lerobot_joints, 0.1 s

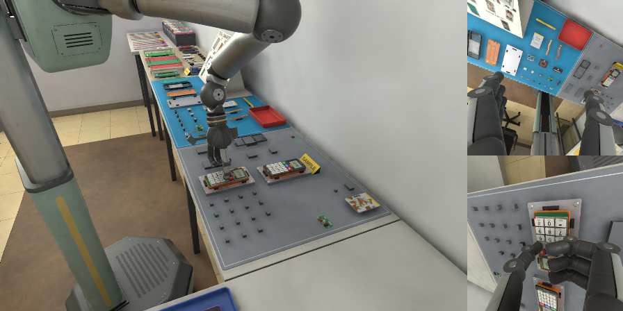R joints 82 46 -127 122 -78 -25 99, 300 -341 45, -12 -34 -93, 31 88 -36, 6, tips 0 -13 150, 23 11 108, 0 11 108, -23 11 108. L joints 130 4 -126 73 -72 47 -115, 596 49 429, 0 0 -100, 0 -100 0, 126, tips 0 76 145, 23 -74 147, 0 -74 147, -23 -74 147. Torso joints 880. Base. Camera -113 -866 557, 54 63 -56, 76 -65 0
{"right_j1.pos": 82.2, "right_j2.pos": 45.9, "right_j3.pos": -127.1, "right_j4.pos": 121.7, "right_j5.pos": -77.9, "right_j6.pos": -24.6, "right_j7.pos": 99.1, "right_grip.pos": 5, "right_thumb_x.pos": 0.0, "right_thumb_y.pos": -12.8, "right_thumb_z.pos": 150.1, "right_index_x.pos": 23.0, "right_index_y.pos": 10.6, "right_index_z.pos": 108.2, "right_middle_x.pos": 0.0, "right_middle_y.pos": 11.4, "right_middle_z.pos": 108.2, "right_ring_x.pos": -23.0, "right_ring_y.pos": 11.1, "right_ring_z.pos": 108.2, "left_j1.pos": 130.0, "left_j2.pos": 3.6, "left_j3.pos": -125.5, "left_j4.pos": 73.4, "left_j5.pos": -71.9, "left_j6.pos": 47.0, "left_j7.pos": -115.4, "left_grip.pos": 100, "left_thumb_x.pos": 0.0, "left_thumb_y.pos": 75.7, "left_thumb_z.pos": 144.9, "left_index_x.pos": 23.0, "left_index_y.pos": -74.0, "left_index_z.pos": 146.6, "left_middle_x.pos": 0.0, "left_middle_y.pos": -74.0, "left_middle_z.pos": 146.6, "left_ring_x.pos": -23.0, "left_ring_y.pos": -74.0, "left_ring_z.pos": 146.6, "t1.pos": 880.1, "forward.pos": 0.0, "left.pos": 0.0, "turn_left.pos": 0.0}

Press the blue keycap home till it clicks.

{"right_j1.pos": 81.9, "right_j2.pos": 43.5, "right_j3.pos": -125.5, "right_j4.pos": 121.7, "right_j5.pos": -78.0, "right_j6.pos": -23.6, "right_j7.pos": 101.3, "right_grip.pos": 0, "right_thumb_x.pos": 0.0, "right_thumb_y.pos": 16.2, "right_thumb_z.pos": 136.1, "right_index_x.pos": 23.0, "right_index_y.pos": 10.7, "right_index_z.pos": 108.1, "right_middle_x.pos": 0.0, "right_middle_y.pos": 11.3, "right_middle_z.pos": 108.0, "right_ring_x.pos": -23.0, "right_ring_y.pos": 11.0, "right_ring_z.pos": 107.8, "left_j1.pos": 130.0, "left_j2.pos": 4.4, "left_j3.pos": -125.4, "left_j4.pos": 74.1, "left_j5.pos": -71.8, "left_j6.pos": 46.6, "left_j7.pos": -115.4, "left_grip.pos": 100, "left_thumb_x.pos": 0.0, "left_thumb_y.pos": 75.7, "left_thumb_z.pos": 144.9, "left_index_x.pos": 23.0, "left_index_y.pos": -74.0, "left_index_z.pos": 146.6, "left_middle_x.pos": 0.0, "left_middle_y.pos": -74.0, "left_middle_z.pos": 146.6, "left_ring_x.pos": -23.0, "left_ring_y.pos": -74.0, "left_ring_z.pos": 146.6, "t1.pos": 880.7, "forward.pos": 0.2, "left.pos": -0.4, "turn_left.pos": 0.0}
